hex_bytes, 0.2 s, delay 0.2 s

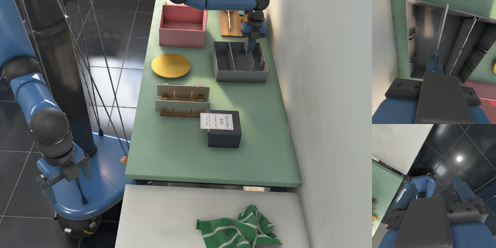R -255 772 498, 0 100 0, -70 0 -72, 94. L 317 882 1284, 0 100 0, -100 0 -3, 2. Base. Camera 980, 4 73 68, 100 -5 0

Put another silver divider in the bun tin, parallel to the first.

8008008008008008000007F37FF8E1800800800FFF800800800
